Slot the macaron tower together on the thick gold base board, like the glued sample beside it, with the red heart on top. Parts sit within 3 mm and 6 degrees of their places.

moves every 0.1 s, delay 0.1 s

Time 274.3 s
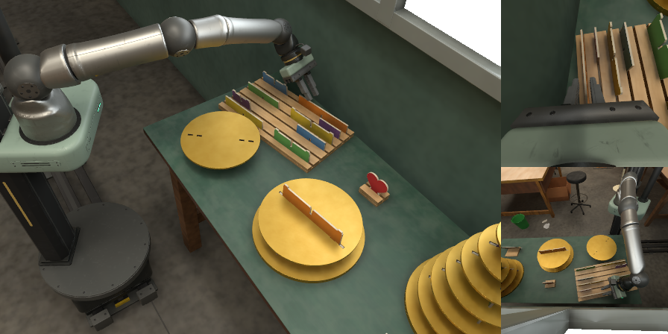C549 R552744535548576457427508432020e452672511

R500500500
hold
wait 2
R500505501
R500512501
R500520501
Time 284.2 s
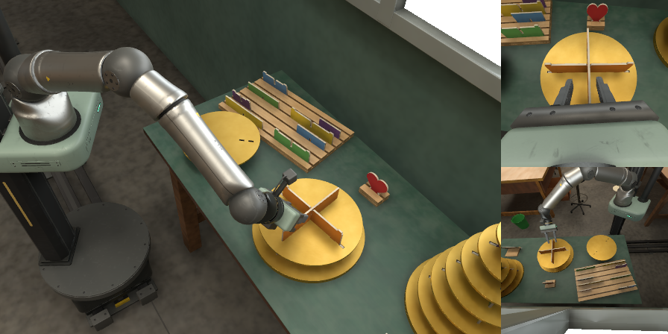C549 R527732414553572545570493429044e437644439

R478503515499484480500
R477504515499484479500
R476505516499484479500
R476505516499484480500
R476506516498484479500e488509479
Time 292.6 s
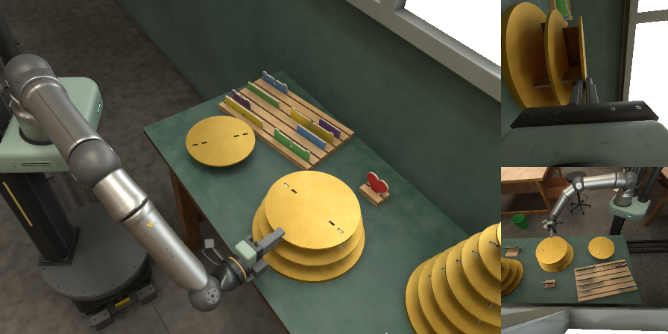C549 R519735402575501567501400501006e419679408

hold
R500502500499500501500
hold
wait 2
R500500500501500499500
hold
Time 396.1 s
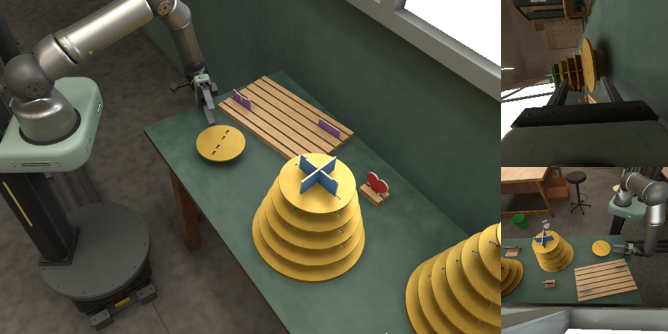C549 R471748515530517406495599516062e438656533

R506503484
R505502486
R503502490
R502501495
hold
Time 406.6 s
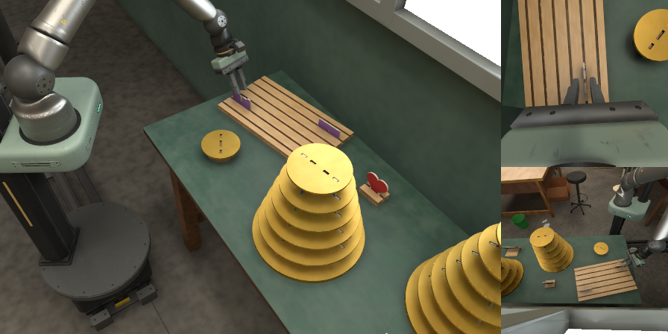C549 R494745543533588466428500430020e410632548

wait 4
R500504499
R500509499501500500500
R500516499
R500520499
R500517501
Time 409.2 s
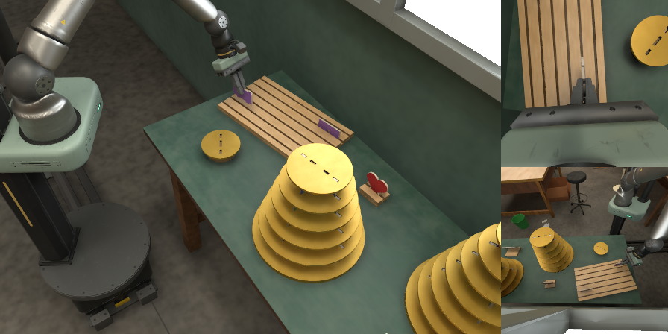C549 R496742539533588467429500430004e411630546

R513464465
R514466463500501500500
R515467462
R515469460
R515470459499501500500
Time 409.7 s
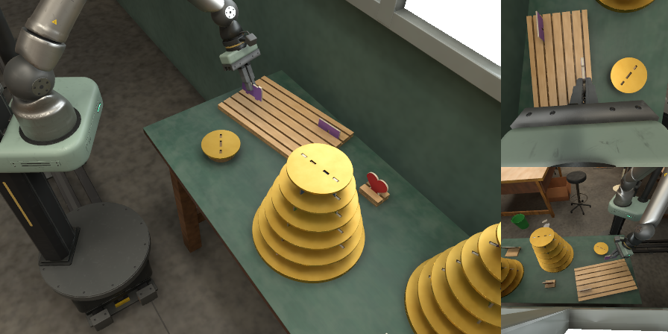C549 R503722519533588467428500431004e412617531

R515471459
R516471459
R516471459500501500500
R516472459
R516472459
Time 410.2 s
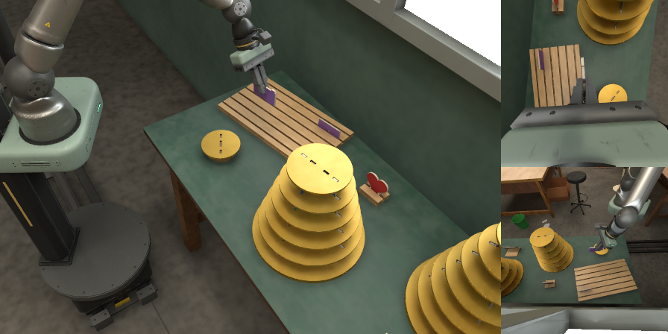C549 R511706496532588466427500432004e413610517

R516473458
R516473459
R516473458500501500500
R516473458
R516474458
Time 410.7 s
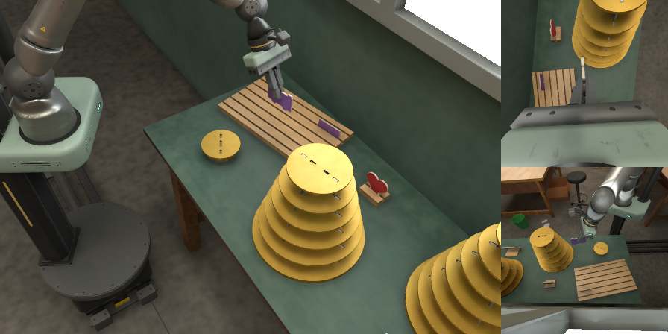C549 R520691472531588465426500433004e417608504

R516475458
R517476457500501500500
R517477456
R517478456
R517479454500501499500
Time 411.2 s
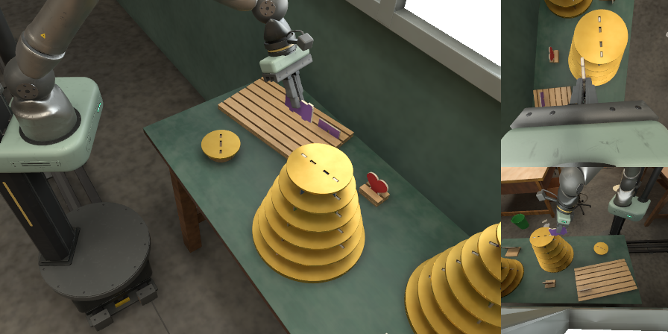C549 R529677448531589465426500433004e423610491

R518485453
R518491454
R516500458
R513507465499501500500
R508511479
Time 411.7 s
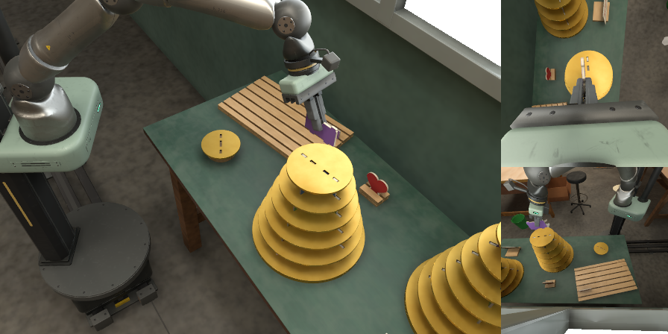C549 R537672423531589465425500434004e433620476

R504512492
R501507498
hold
hold
hold
hold
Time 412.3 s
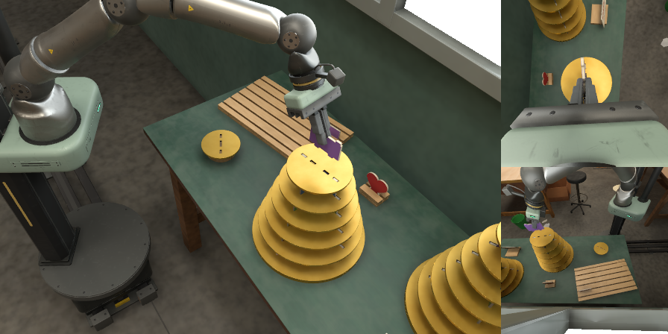C549 R539676420531588464424500434004e437625473

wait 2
R500505500
R499511500
R499520500
R498525500
R499522500500500501500
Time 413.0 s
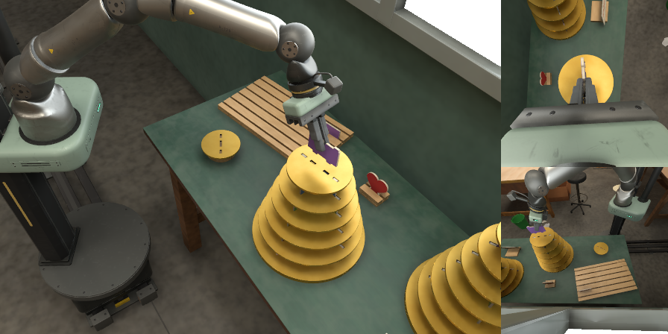C549 R539683419531588464424500434004e437625473

R499514501
R500507501
hold
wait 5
R500501499499500500500
R500503499499500499500
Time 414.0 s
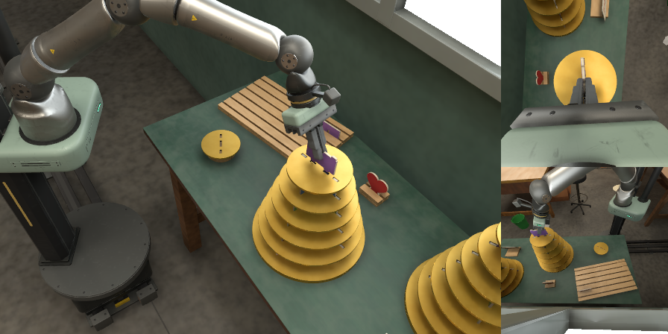C549 R538688420530588464424499434004e437626474

R500505500499500499500
R500505500
R500505500
R500505499
R500506499
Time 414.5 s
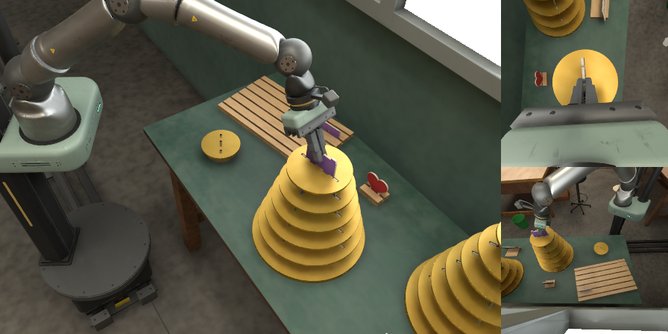C549 R538690420531588463424499434004e437626475

R500507499
R500508499
hold
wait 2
R500500500500500500500
hold
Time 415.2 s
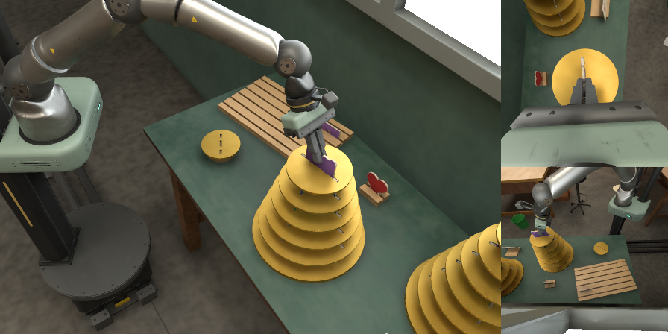C549 R538691420531588463425499434004e438626475

hold
hold
R500501500500500500516
hold
hold
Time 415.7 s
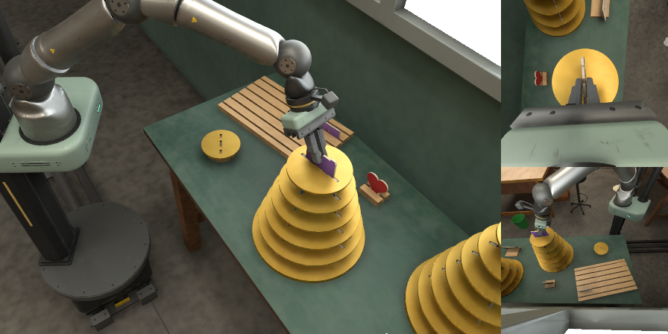C549 R538691420531588463425499434020e437626475

hold
R500498499
R500494499
R500487500
R500477501
R502475505499500500500
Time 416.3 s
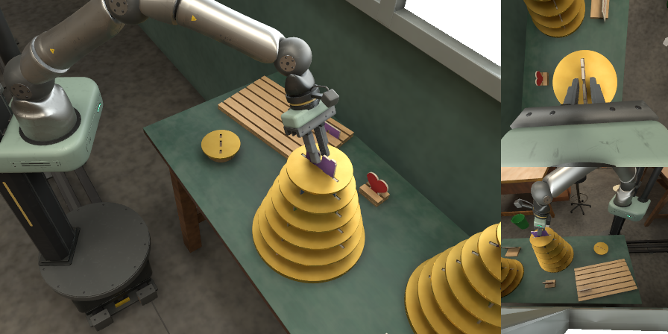C549 R538687420531588463425499434020e437625474

R507486517498500499500
R513502531497499497500
R517513540496499496500
R518520544495500495500
R518524546495499495500
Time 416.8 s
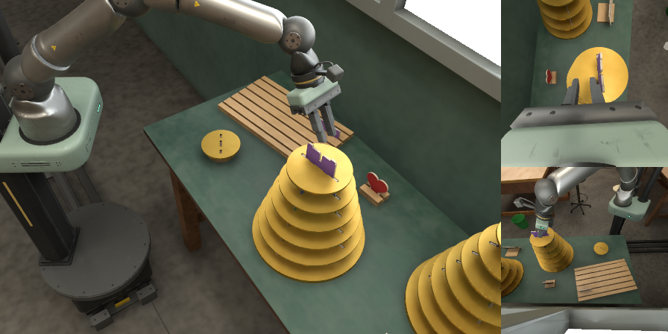C549 R543684431534585460425499434020e438625482

R517525545495499495500
R516525545495500495500
R514527545495499496500
R512528545496499496500
R510529543496499495500
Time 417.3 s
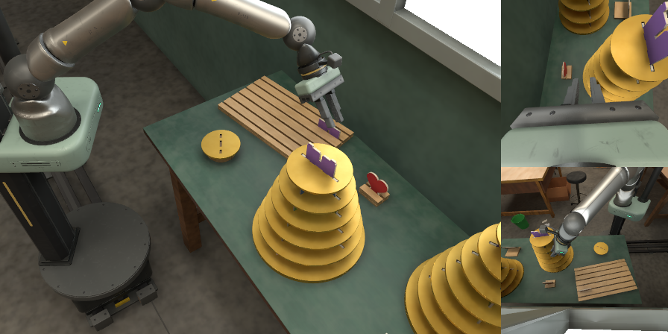C549 R553698457542577452426499433020e441633500

R509531544496499495500
R507532543495500496500
R506532543495500496500
R504533543496499496500
R503533542496499496500
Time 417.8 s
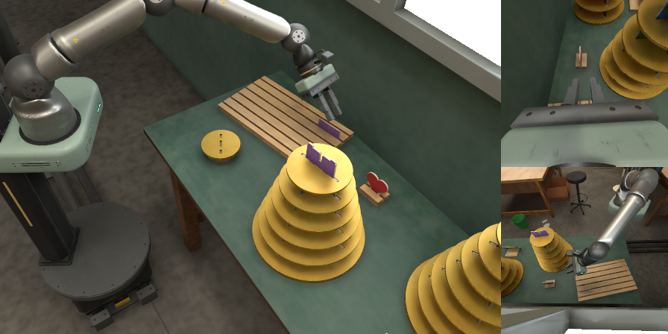C549 R558715481549569446426499432020e443648519

R503534541496499496500
R502534541496499496500
R502534539496499496500
R502533537497499496500
R501529530498500497500
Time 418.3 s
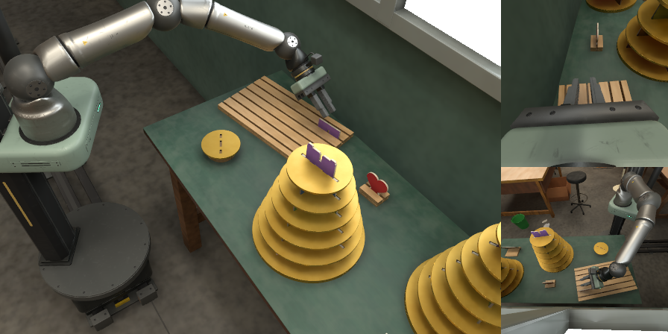C549 R560734504554561442427500431020e442668532

R501520518498500498500
R501513508
hold
R500501501
R500500500
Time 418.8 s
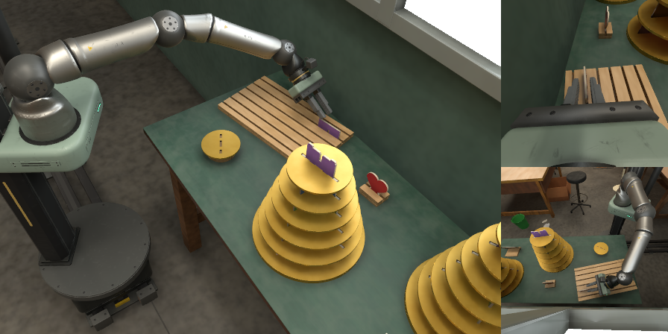C549 R560744513556557441427500431020e443681534

hold
hold
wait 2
R500505499
R500511499
R500519499
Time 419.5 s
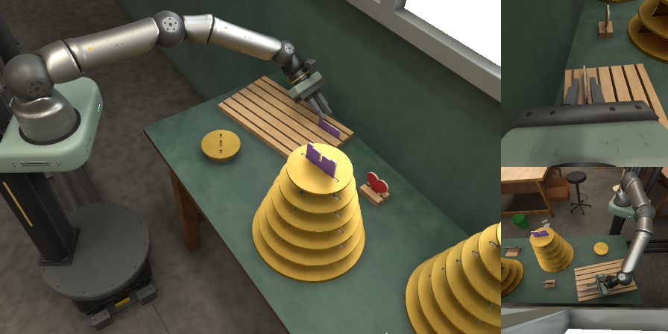C549 R560745513556558441428500431020e443681534

R500524499
R500521500
R500514500
R500506500
R500502500
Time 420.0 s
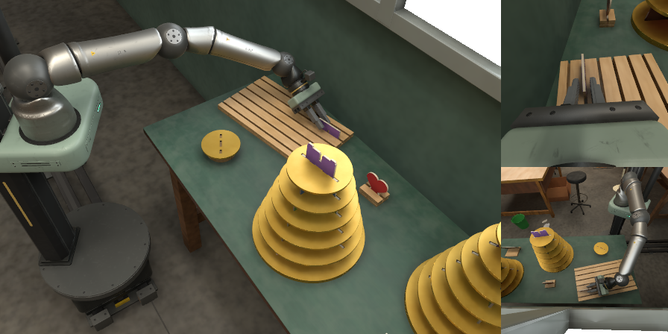C549 R560755512556558441428500431020e444689532

hold
hold
R500500500500500500480
hold
hold
hold
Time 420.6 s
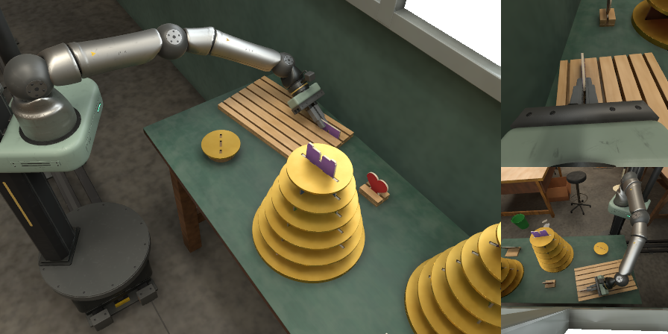C549 R560755513556557441428500431004e444689532

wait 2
R500493500
R500485500
R500473497501500501500
R499464493501499503500
R498458485503498506500
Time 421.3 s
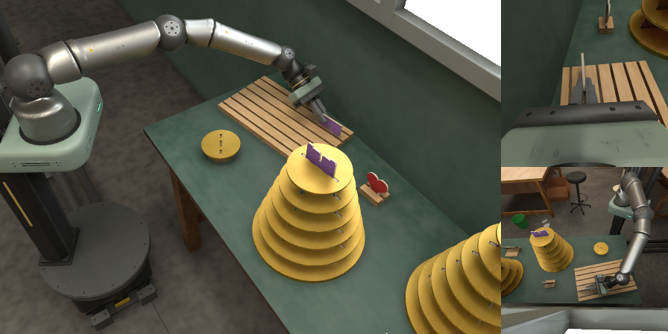C549 R560746512556559441428500431004e443683533

R498458477506498509500
R497461469507498512500
R497465465508497513500
R497467463508495513500
R497467462508493512500
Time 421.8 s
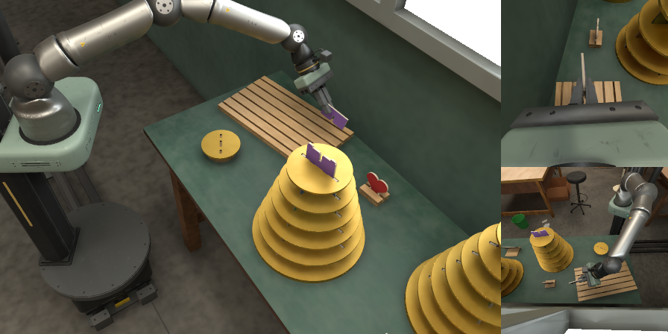C549 R559725496546575452432495427004e445657523

R497467463509491511500
R498467463509489509500
R499467463508487507500
R498467463508485505500
R498466463508483503500
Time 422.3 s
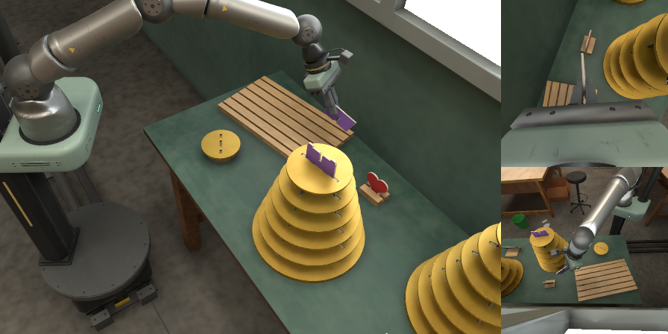C549 R557707476539588474450497413004e445639498

R498466463507482502500
R499466464506481499500
R498467463506480497500
R497466462505479495500
R496467462504478493500
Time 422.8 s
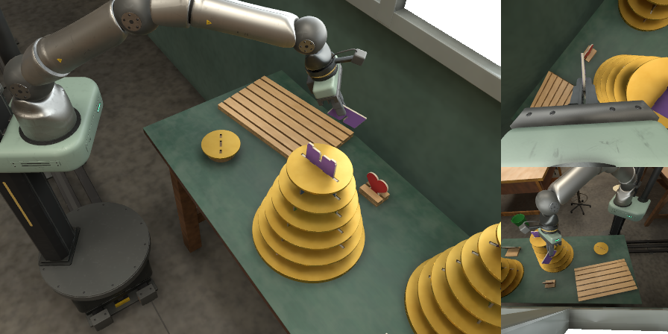C549 R555687455545589501484509402004e441631473

R494468463503477490500
R491469463503477488500
R487473463503477487500
R483477464502478486500
R479482466502479485500
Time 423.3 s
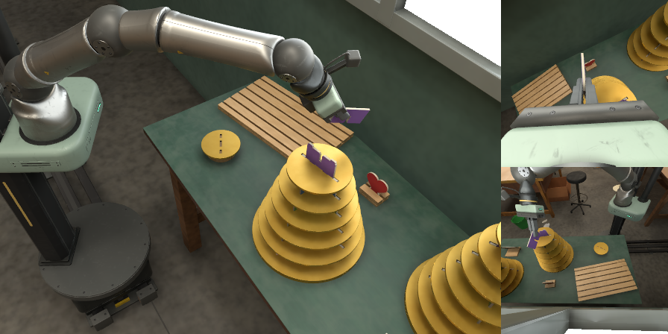C549 R550671435557578528529512405004e432628450

R476485469502479484500
R476489471502481485500
R478493474502484486500
R485498482501488490500
R491502490500493494500
